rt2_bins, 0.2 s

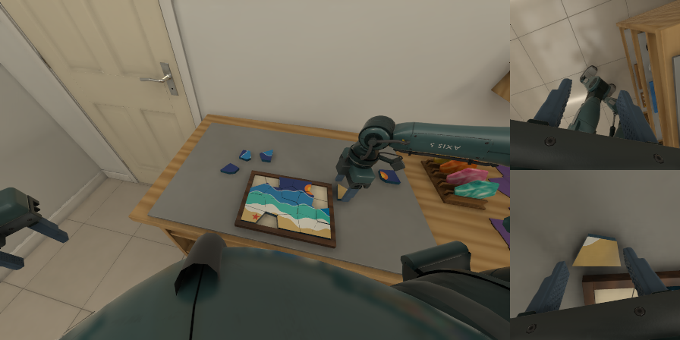R 366 -359 39, 0 0 -100, -96 28 0, 67. L 304 347 148, 0 0 -100, 53 -85 0, 56. Base. Head -13 48. Camera 106 -18 487, 65 -15 -74, -22 -97 0

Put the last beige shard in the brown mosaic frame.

0 128 128 124 128 128 128 99 128 128 128 128 128 128 126 128 128 128 128 128
